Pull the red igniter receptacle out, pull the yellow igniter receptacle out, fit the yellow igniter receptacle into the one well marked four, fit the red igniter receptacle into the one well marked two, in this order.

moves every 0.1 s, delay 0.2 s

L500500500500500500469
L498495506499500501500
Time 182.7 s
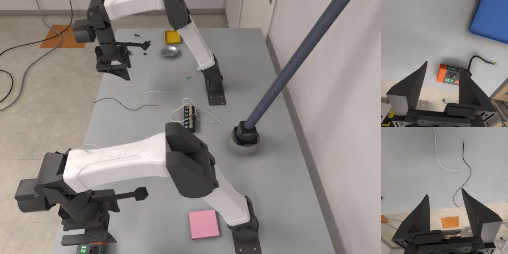C549 R440672466504600500508500400075 L452674318502600501508501400075

L494488515498500502500
L488484530497501504500
L484485546496502505500
L485489558496502505500
L489493562496501505500
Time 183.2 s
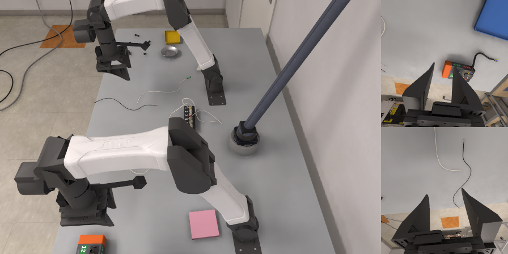C549 R440672466504600500508500400075 L450671324499600499508499400044

L494495564496501505500
L498496565497501505500
L503497565498502505500
L508498564498502505500
L513500563498502505500
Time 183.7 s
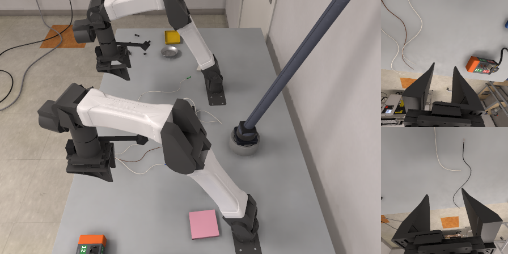C549 R440672466504600500508500400075 L445667356489599493506494400044

L517501562499501506500
L521502561500501506500
L525503560500501506500
L528504558500501505500
L532505556501501505500
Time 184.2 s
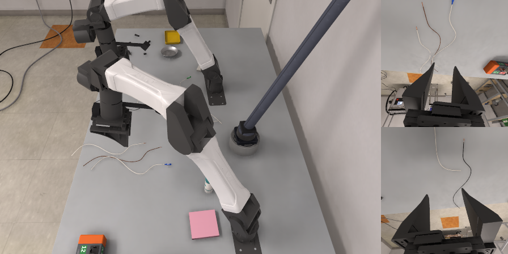C549 R440672466504600500508500400075 L453667386479598493504494400044

L535506554502501505500
L539507552502502505500
L543509549502502505500
L546511545502501505500
L549515539502501504500
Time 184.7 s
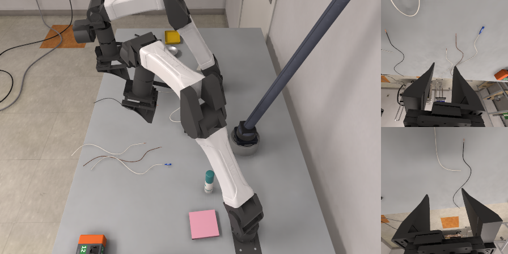C549 R440672466504600500508500400075 L469669412471596496503497400044

L552519533502501503500
L549522522
L543522512501500502500
L532518504
L521513499
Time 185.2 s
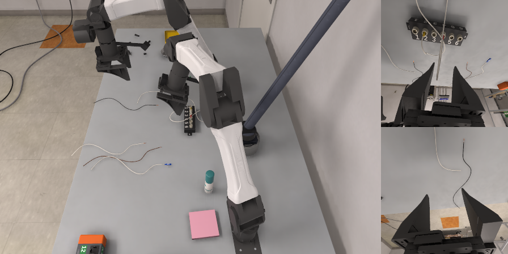C549 R440672466504600500508500400075 L492678427467594499501499400044

L512507499
hold
L501500499
hold
L500499499500500501478
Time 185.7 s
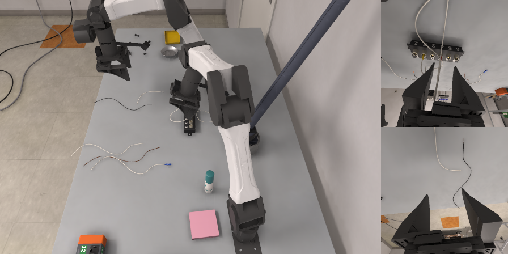C549 R440672466504600500508500400075 L500683428466594499501500400044

L501500503502500501500
L504502507505499500500
L505504507506499500500
L504505505505499500500
L503504503504499500500
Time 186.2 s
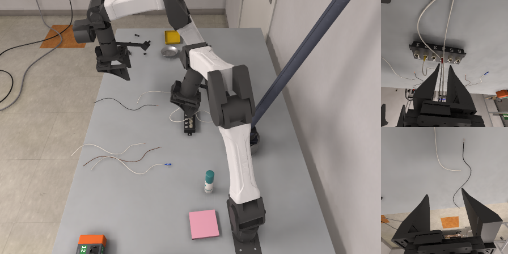C549 R440672466504600500508500400075 L500684428466594501502502400022

L502503502
L502501501
L502499501
hold
hold
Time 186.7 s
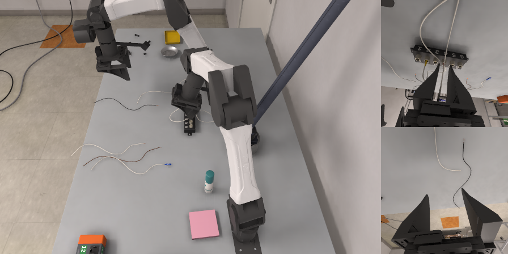C549 R440672466504600500508500400075 L501687430466594505503507400022

L502498501501500500478
hold
hold
hold
hold
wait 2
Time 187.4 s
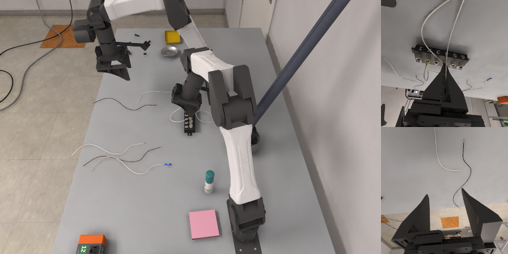C549 R440672466504600500508500400075 L501687430466594506503507400002

L502485501503501501500
L501473503505501502500
L500464504507501503500
L500456505509501504500
L500451506510501504500
L500449507511501504500
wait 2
L503500498
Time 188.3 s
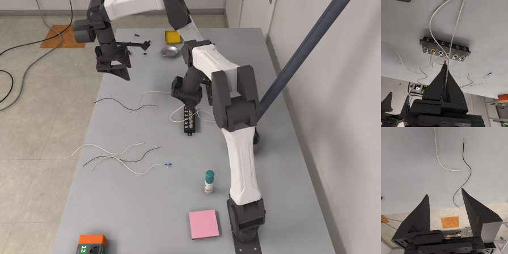C549 R440672466504600500508500400075 L500675432463592514503516401002

hold
hold
hold
hold
R500500500500500500461 L494498491497501501500
R501499499 L485494480496501501500
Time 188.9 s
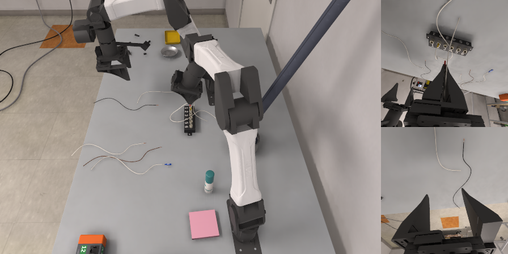C549 R440672466504600500508500400075 L500672432462591516503519402002

R506492493500501501500 L476490467496501500500
R513484483501501502500 L467487454496500500500
R526477470501501503500 L463487446495500499500
R538476460501501503500 L466489443495500499500
R548481458501501503500 L472493442495501499500
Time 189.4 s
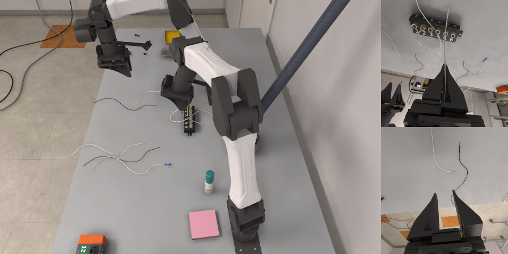C549 R443669462502600500508500400036 L490669418462592511502512401002

R553487460501502503500 L476495439495501498500
R557493466501502503500 L480496438495501498500
R560498470501502503500 L484497438496500498500
R562505476500502503500 L490499444497500498500
R562512482500503503500 L493500453497500499500
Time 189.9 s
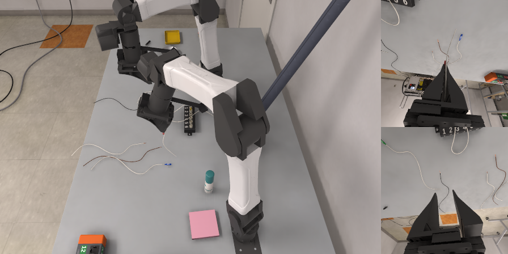C549 R466662442497600501506501400036 L477666390464593503502504400002

R560523490500503503500 L496500466
R556532496499502503500 L499500477499501499500
R544538501 L500500488
R530537503500501502500
R517531504 L500500498
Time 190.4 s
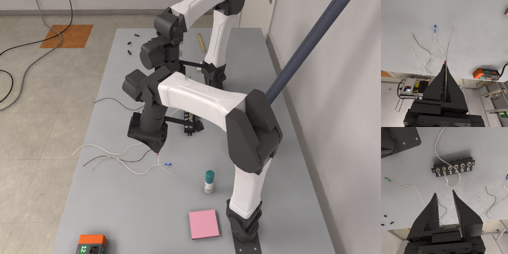C549 R492669435493600500502500400036 L474666373466594499501500400002

R509522504
R503512502
R501505501
hold
hold
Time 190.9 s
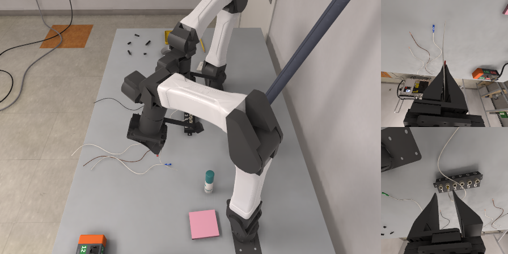C549 R500682437492600500501500400036 L474667372466594499501499400002

hold
R498507498499500501484
R497513496499500502500
R497517496499500502500
R497516497
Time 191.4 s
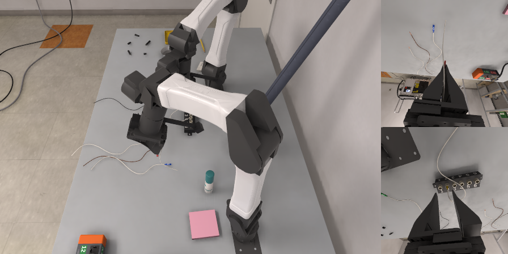C549 R500683436491600499501499400023 L474667372466594499501499400002

R499513498
R500509499
R500506501
hold
hold
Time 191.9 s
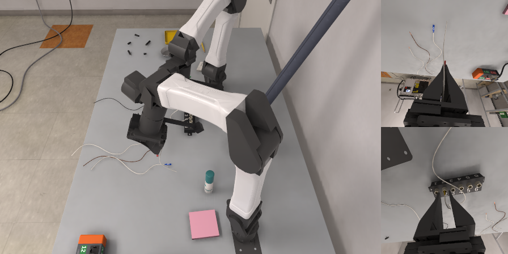C549 R499689435490599498501498400020 L474667372466594499501499400002

hold
hold
hold
hold
hold
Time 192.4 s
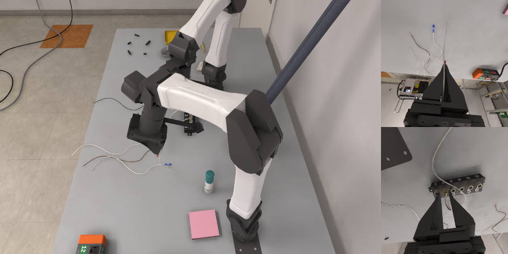C549 R499689435490599498501498400020 L474667372466594499501499400002

hold
hold
R500501500500500500480
hold
hold
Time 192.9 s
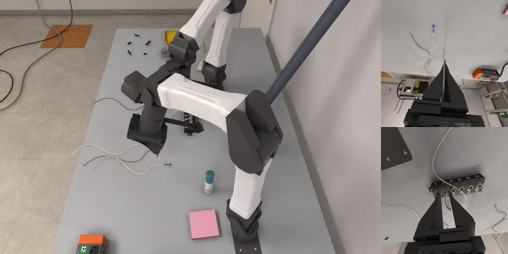C549 R499689435490599498501498400019 L474667372466594499501499400002

hold
hold
hold
hold
R500497500500500500500
R499493499499500501500
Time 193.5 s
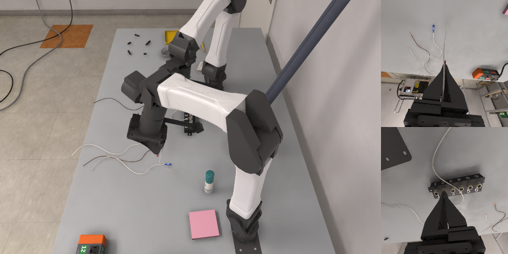C549 R499689435490599498501498400002 L474667372466594499501499400002

R499490498498499501500
R498487497
R498483497497499501500
R498479496
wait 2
R502497502
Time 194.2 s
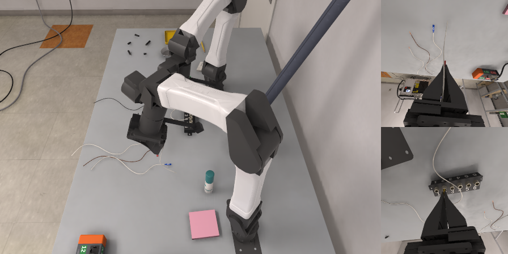C549 R499685434490599497501497400002 L474667372466594499501499400002

R503498502
hold
hold
hold
hold
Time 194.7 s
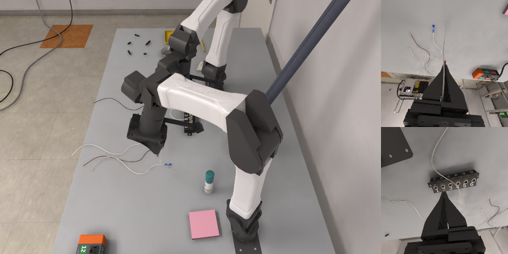C549 R499684434489599496502496400002 L474667372466594499501499400002

R501499492500500500500
R502499483502500500500
R502498477
R502499478502501499500
R501502486
R501506494
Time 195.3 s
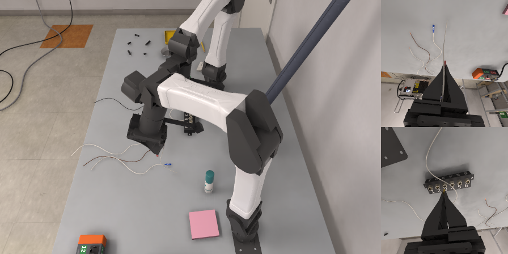C549 R499684429489599497502498400002 L474667372466594499501499400002

hold
hold
hold
hold
R501505499500499499500
R501508498500499498500
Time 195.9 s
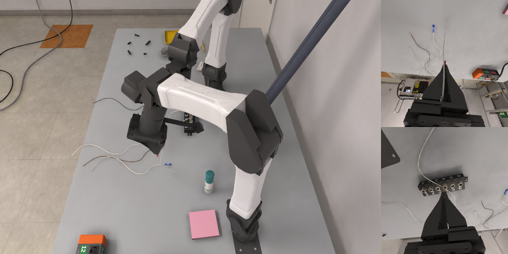C549 R499685426490599498501498400002 L474667372466594499501499400002

R502509498
R501508499
hold
hold
hold
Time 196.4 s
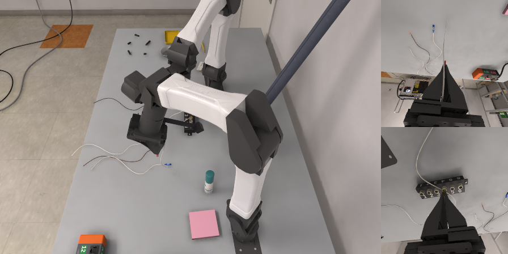C549 R500687425491600498501498400002 L474667372466594499501499400002

R502508504502500500500
R502513507503501500500
R502516510505501499500
R503518513506500499500
R504519514507500499500
R505520516508500499500
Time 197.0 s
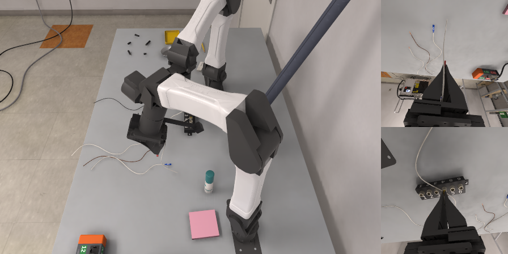C549 R499688425490600498501498400002 L474667372466594499501499400002

R504521518509500499500
R504520520511500498500
R504522522
hold
R504517515508500499500
R503511508505500499500
R501504501501500499500
R500498496497500499500
R500497494497500500500
hold
R500497495
hold
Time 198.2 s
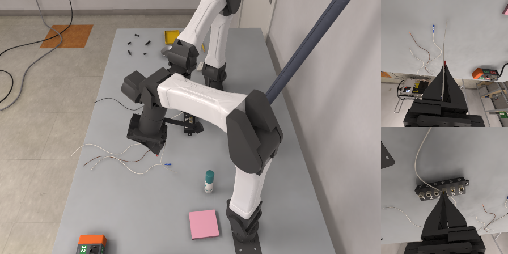C549 R500689425490599497501497400002 L474667372466594499501499400002

R500497495497500500538
R500494498499500500500
R500489500500500500500
R496481502
R491473505
R480469517500500499500
R472468531 L501498502
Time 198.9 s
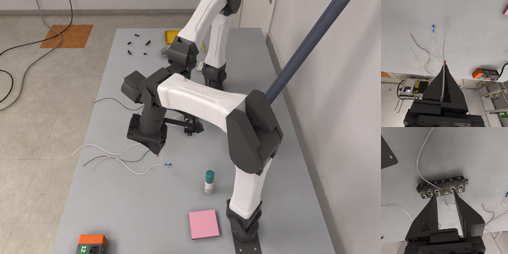C549 R499687425491600498501498400040 L474667372466594499501499400002

R469472543 L505496512501500500500
R471476549500500499500 L510492525502499500500
R476481554 L517491544
R481485556 L523492556502500499500
R488488559 L528495560502500499500
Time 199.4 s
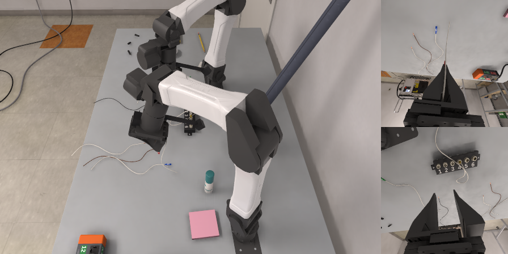C549 R487673440492600498501498400040 L476665376466594500502500400002

R494489562 L531497560
R500491563499500501500 L533499559501499500500
R505493560 L534502559501499500500
R509495548499499501500 L536506558502500501500
R510496536 L536510559502500501500
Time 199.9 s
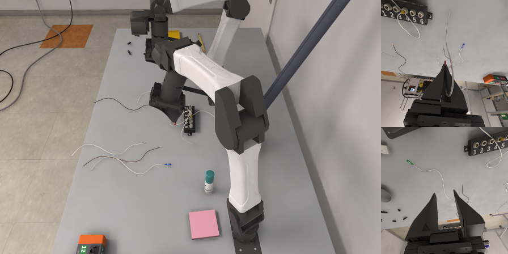C549 R481668469492600498501498400040 L488663404467594503502504400002

R507498520499500501500 L531518558
R504499508 L522525556501500501500
L509533543
L498535529499500500500
L493529515
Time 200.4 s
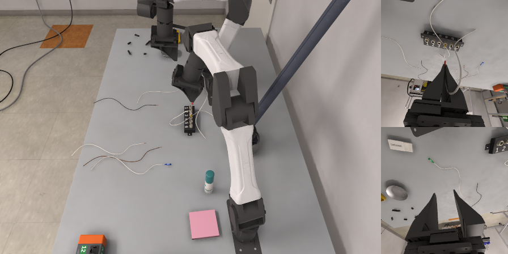C549 R484666485490599498501498400040 L503669431466594507503508400002

L494521508
L495511503
hold
hold
hold
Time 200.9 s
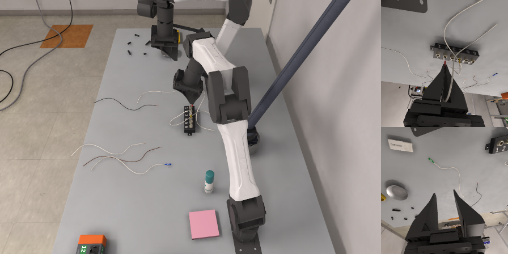C549 R484666485490599498501498400040 L501680439466594506502508400002

L498508499498499499500
L497512498498499498500
L497512499
L498510500
L500509500
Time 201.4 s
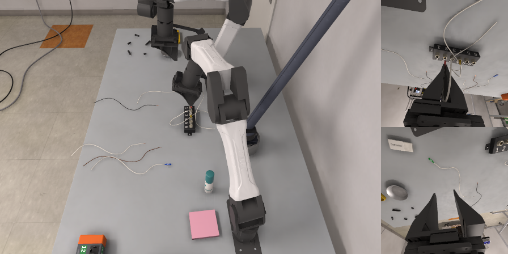C549 R484666485490599498501498400040 L500682439467594505503507400002

L500510499
hold
hold
hold
hold
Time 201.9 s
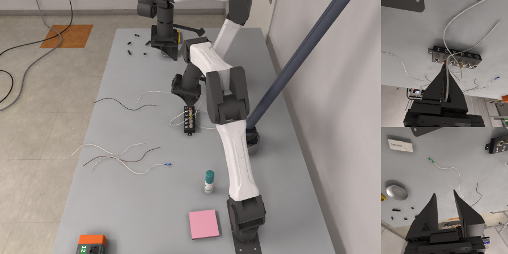C549 R484666485490599498501498400040 L500684439466594505504507400002

hold
L500505500
L500506500
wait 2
L502518492495500498500
L505531486491500497500
L507539480488500496500
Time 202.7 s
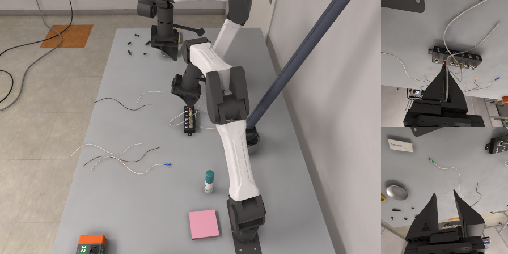C549 R484666485490599498501498400040 L500685439467594505503507400002

L506546475485500495500
L509550471483500494500
L510554469481500493500
L511557466479500493500
L512560463477500492500
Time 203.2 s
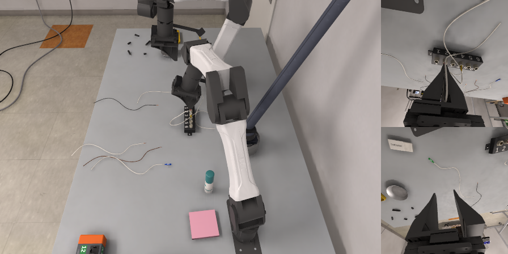C549 R484666485490599498501498400040 L501687439467594505503506400002

L512564459476500491500
L513566458475500491500
L511559463478500493500
L508550470482500494500
L505540476486500495500
L505530483489500497500
L502520490493500498500
L498509496497499500500
L498497502502500501500
L495487506505499502500
L496486508
L496486508505499502500
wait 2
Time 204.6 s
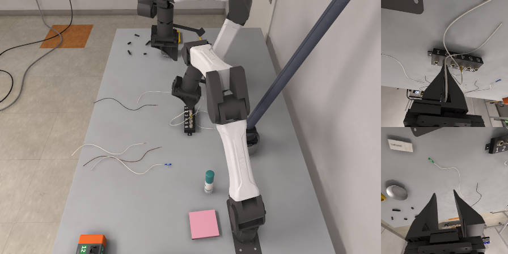C549 R484666485490599498501498400040 L500686439466594506504507400002

L498485504503500501534
L499481501501500500500
L496469502
L495462504504500501500
L489453500505501502500
L482448492505502502500
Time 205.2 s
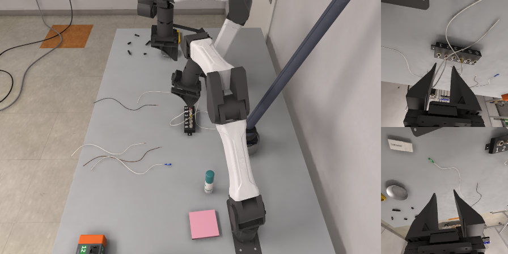C549 R484666485490599498501498400040 L500678440466594508504509401036

L472447481505501502500
L465453471504501502500
L466465464501500501500
L473477465499500500500
L482487470498500500500
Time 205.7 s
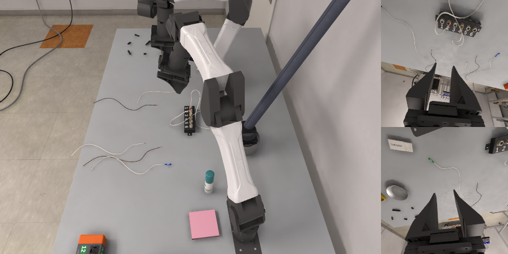C549 R484666485490599498501498400040 L488657433463592514502516401036

L488493476497500499500
L494497485
hold
hold
hold
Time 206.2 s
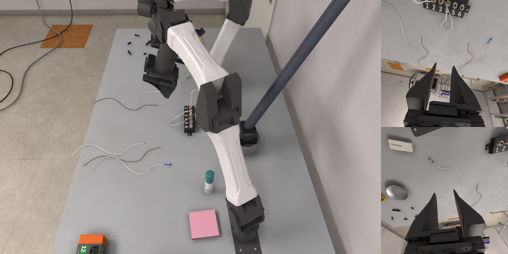C549 R484666485490599498501498400040 L481653422463592511502512401036

hold
hold
hold
hold
hold
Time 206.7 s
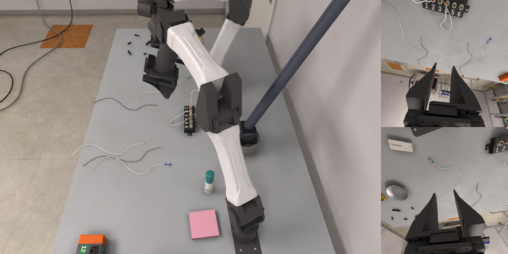C549 R484666485490599498501498400040 L481653422463592511502512401036

hold
hold
hold
hold
hold
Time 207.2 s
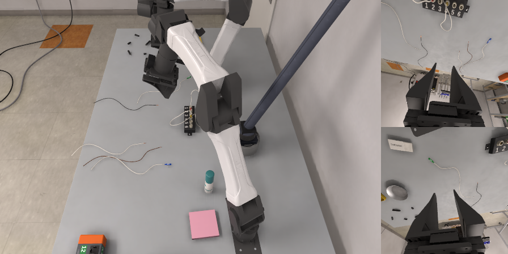C549 R484666485490599498501498400040 L481653422463592511502512401036

done
